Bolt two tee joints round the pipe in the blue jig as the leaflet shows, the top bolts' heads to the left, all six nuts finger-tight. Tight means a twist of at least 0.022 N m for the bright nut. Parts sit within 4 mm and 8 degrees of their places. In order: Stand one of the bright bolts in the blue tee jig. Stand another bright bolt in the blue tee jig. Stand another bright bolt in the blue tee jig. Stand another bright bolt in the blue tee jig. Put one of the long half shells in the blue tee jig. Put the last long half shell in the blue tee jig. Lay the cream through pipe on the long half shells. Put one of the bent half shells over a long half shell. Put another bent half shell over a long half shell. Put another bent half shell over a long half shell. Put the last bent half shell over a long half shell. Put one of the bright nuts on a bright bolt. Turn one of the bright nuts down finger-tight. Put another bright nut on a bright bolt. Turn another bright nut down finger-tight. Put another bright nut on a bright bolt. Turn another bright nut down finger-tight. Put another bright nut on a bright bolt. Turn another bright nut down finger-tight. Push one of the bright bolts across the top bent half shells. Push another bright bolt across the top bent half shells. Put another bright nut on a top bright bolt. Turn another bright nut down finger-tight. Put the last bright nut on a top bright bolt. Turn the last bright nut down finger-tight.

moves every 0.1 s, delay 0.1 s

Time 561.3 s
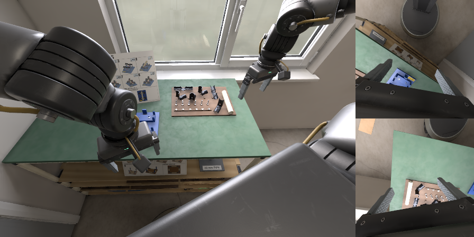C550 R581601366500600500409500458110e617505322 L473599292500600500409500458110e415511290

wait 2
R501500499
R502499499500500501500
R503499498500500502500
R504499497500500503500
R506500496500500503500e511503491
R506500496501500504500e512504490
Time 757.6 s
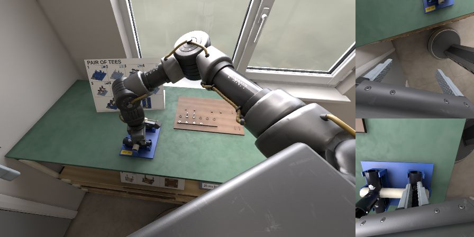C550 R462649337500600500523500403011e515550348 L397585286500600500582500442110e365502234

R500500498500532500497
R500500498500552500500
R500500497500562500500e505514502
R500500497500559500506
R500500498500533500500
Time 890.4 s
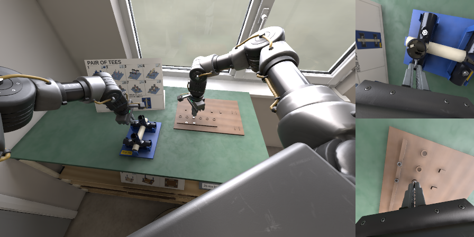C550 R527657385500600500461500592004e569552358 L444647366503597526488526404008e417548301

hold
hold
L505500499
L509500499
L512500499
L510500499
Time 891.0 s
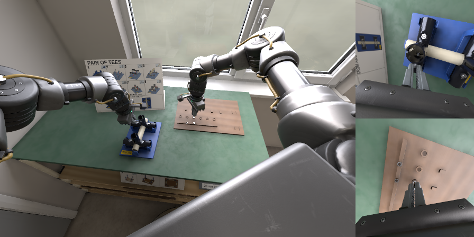C550 R527656385500600500461500592004e570552358 L446647366503597526488526404008e418548301

L508500498
L505500499
L504500499
L504500500
hold
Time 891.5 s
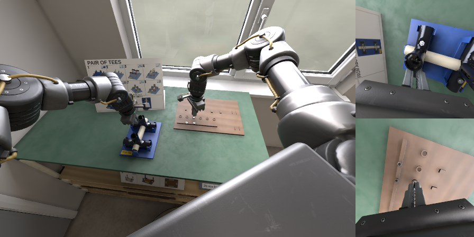C550 R527657385500600500461500592004e570552358 L449647366503597526488526404008e420548302

hold
hold
R499486499500501502500 L500500500500500500512
R496472498500502506500
R484463490501505515500
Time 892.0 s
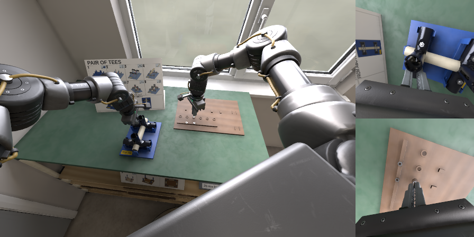C550 R527655385500600500461500592004e570551358 L450647366503597526488526404011e420548302

R471466480501507522500
R459472472501509528500
R452478468500509530500 L499498499
R448485466499509531500e533523489 L493489498
R446487465498509532500e526529490 L486479495
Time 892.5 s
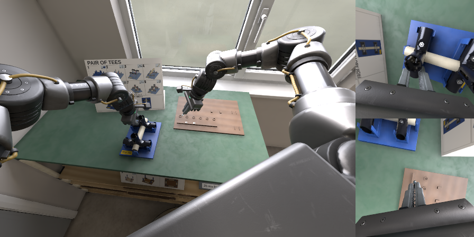C550 R509639373459591505478485596004e590549354 L450647365503597526488526404020e420548302

R446489465498509532500e520535491 L481471482
R446490464497508533500e511541492 L480469466500500500504
R446491464496507533500 L482471457
R446490464495506533500 L484474455
R446491465495505532500 L487481460
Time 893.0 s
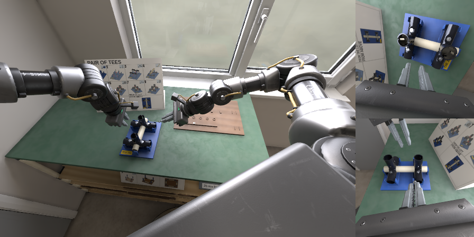C550 R482634356419558509500484599004e597566350 L441633352503596526488527404024e406534296

R447492465494505533500 L490484466
R449492468494504532500e469565486 L493489475
R451493470494503530500 L495492482
R455495478496502524500 L497496490
R462499486497502517500
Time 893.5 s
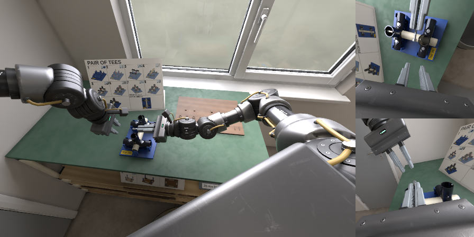C550 R457630341401511511511497599004e585596345 L437626339503596526488526404024e395526288

R470501494498501509500
R479503498499500504500
R488501500500500501500
R494501500
hold
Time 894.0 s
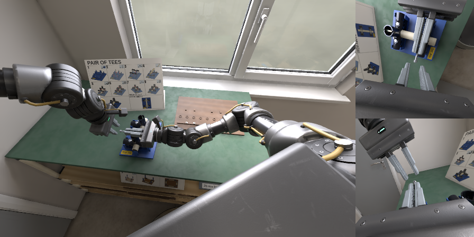C550 R445630339401500512512500599004e572608340 L437626338503597526488526404024e395526288

hold
hold
L501505502
L502509503
L502511503
L501510502
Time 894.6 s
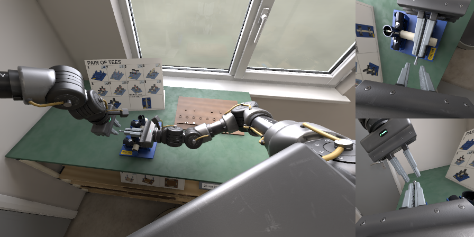C550 R445630339401500512512500599004e571608340 L437628339503597526488526404024e395527288

L500508502
L500504501500500499476
L500502500
hold
hold
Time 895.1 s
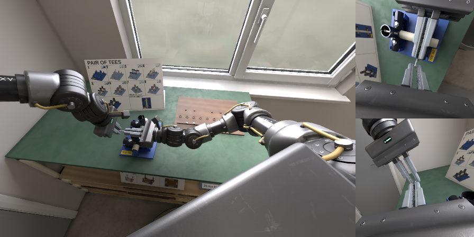C550 R445630339401500512512500599004e571608340 L437631340504597526488526404010e395530289

hold
hold
R499500499500500500516
hold
hold
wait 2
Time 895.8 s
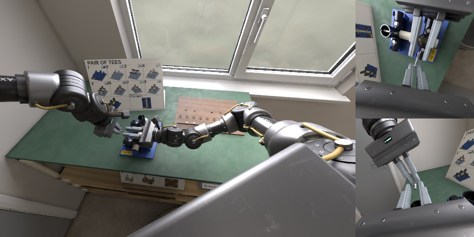C550 R445630338401500512512500599020e571608340 L437631340504597526488526404008e395530289

hold
R509499500501500498500
R523498499501500495500
R539500503503499487500e536469512 L498505500
R550504510505498477500e544449518 L495516501
R556507519506498469500e544435520 L493525501
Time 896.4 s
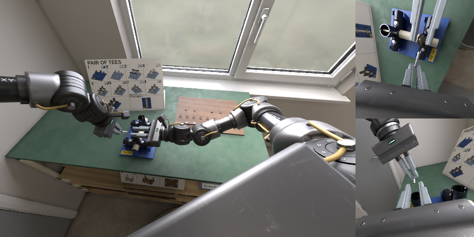C550 R453630338401508512512498599020e579603342 L437632340504597526488526404008e395530289

R556513523506497467500e536432517 L495529502
R556516526506495466500e526433514 L497529500
R555518527506494465500 L499525500
R555518528505493465500 L500516500
R555519529504492465500 L500508500
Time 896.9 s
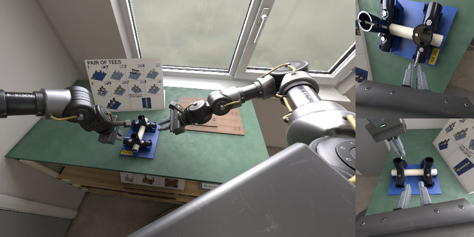C550 R480636349418557509500483599020e595572350 L435645340504597525488526404008e395540291

R555519530503492465500
R554519529503491466500
R554519529502490466500e470468511 Le500500500
R552519527500490466500
R547517525499491469500
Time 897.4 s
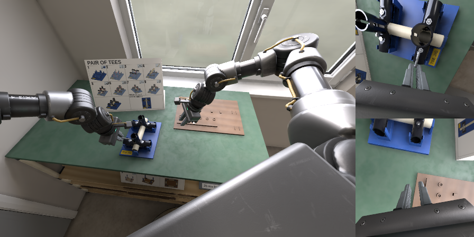C550 R510647364466594504473486595020e590554354 L435647340504597526488526404008e395542292

R539518521499492473500
R528518515499494480500
R516518509499497488500
R507514504500499494500
hold
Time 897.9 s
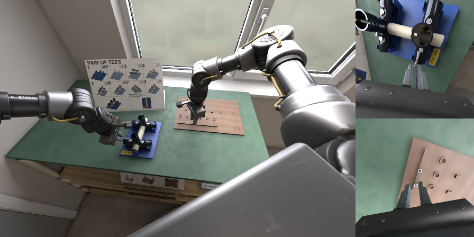C550 R525656372499600499461500592020e574550358 L435647340504597526488526404008e395542292

hold
R500500500500500500500
hold
R500501500 L501500499
R500506499500498500500 L505500498
R500511499500497500500 L509500497
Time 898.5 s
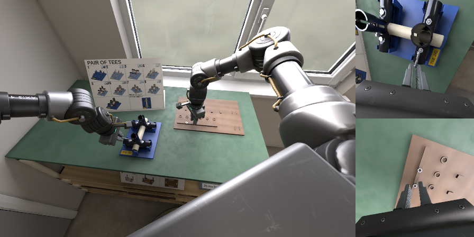C550 R525657372500600500461500592020e573552358 L435647340504597526488526404008e395542292

R500511499e500512500 L510500498
R500506500500499500486e503510499 L508500498
Re502507500 L506500499
L504499499
L504499500
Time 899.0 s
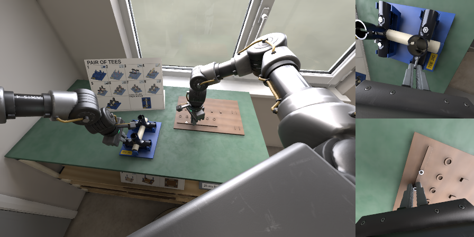C550 R525660372500600500458500591009e573556358 L439647339504597526488526404008e397542293

L503500499
L502500500
R500500500
hold
hold
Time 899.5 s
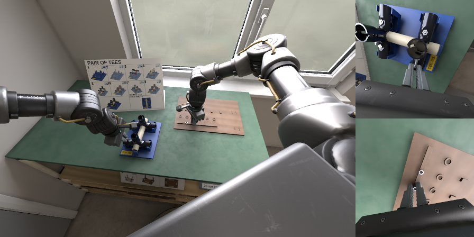C550 R525661372500600500458500591009e573556358 L440647339504597526488526404008e398542293

L505500499
L510500498
R500500500 L512500498
L510500499
L508500499
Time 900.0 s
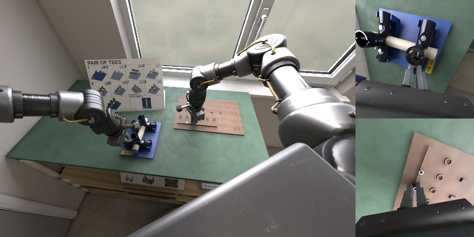C550 R525661372500600500458500591009e573556358 L444647339504597526488526404008e399542294

L506500499
L505500499
L504500499
L503500500
L502500500
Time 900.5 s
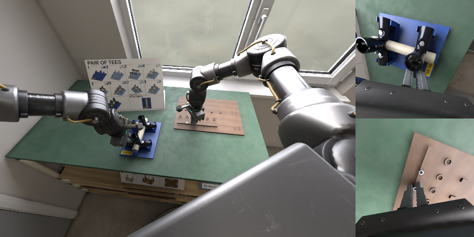C550 R525661372500600500458500591009e573556358 L446647338504597526489526404008e402543295

hold
hold
R495489497501502506500 L500500500500501500510
R489478493501505513500 L500500500500501500508
R478475486501508522500
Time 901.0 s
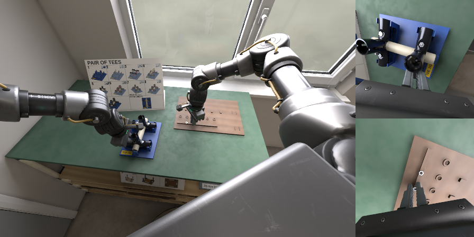C550 R524658371495600501460497591009e575556357 L447647338504597525488526404010e402543295

R468480478501509528500
R462486474500510531500
R458488473499510532500 L499500500
R457489473498510533500 L497500500499501496500
R458489473497509533500e526534483 L496500500499502492500
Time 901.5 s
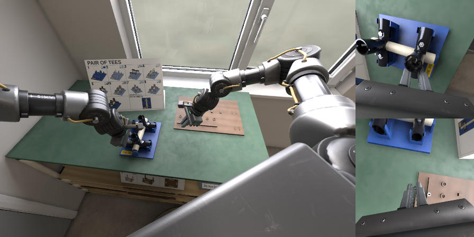C550 R506650360450587506480482596009e595561351 L447647338504597525488526404016e402543295

R458490473496508533500e519537484
R457490473495507533500e510542485 L500500500500501497484
R458490473495507534500e502550484
R460490474494506534500e494554484
R459491473493505534500e484558483
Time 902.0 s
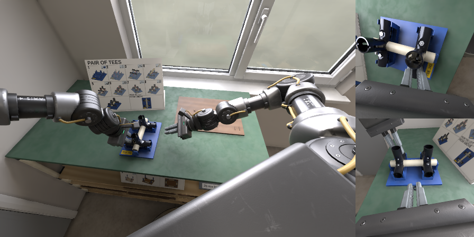C550 R486644347413548510503485599009e603579344 L446647339512596524488526404009e397544293

R458492474493504533500
R460496477494503530500
R465501483495502525500
R474506490497501516500
R482508496
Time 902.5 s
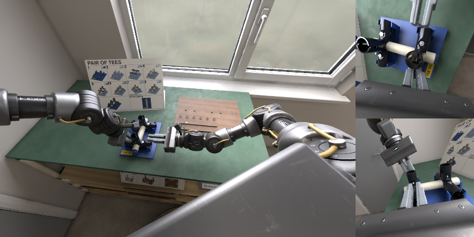C550 R467642337401503512512499599009e591606335 L446648339512596524488526404008e397544293

R490507500 L501500499
R495504500
R498502500 L502500499
L503500500
hold
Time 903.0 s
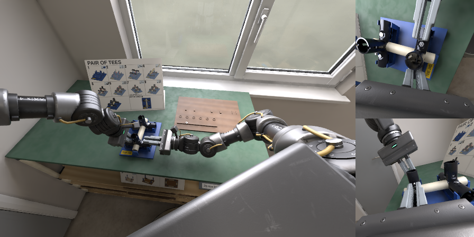C550 R463645337401500512512500599009e586612333 L446648338512596525488526404008e397544293

hold
hold
R497500499514500498500
R494500498528500497500
R492500497536500496500
R492501496534500496500e488498506
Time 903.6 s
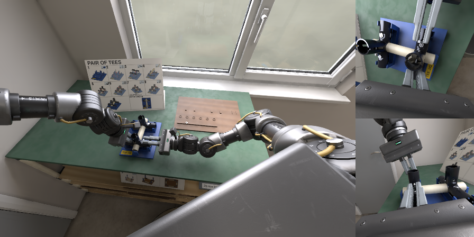C550 R462645337401500512512482598009e584612334 L447648338512596524488526404008e397544293

R493500498522500497500
R494500500509500499500
R496500500
R497500500
R498500500498500500500
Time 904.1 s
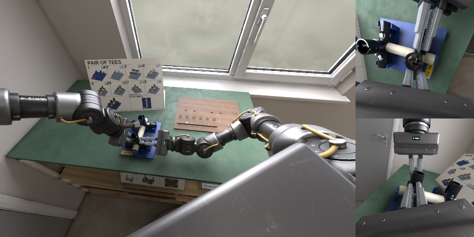C550 R458645336401500512511451587009e580612336 L447647338512596524488526404008e397544293

R499500500493500501500
R499499501479500502500
R499499501465500504500
R500499502455500505500
R500500502451500506500
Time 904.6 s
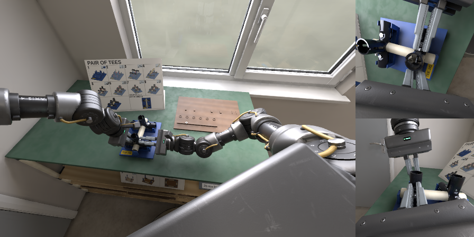C550 R458645336401500512512468594009e580613335 L447647339512596524488526404008e397544293

R500500502451500506500
R500500502455500505500e502505496
R501500501471500504500
R501500500
R501500500498500500500 L500500500
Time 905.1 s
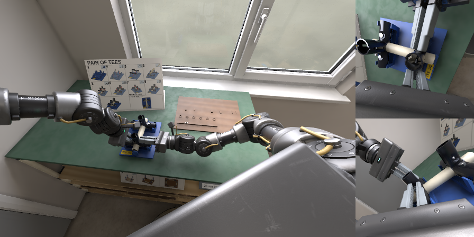C550 R458645337401500512511546588009e583615332 L447647338512596524488526404008e397544293

hold
hold
R501500499508500499506
R501500499519500498500
R500500498537500496500
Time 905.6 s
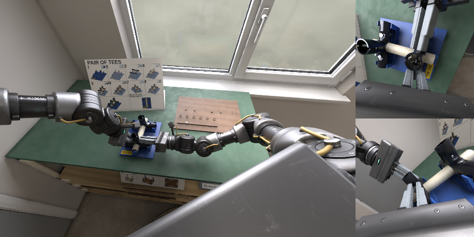C550 R458644337401500512511547587009e583615332 L447647338512596524488526404008e397544293

R500500497553499494500
R499499497562500493500e492491510
R500500497558500493494
hold
R500500500501500500500
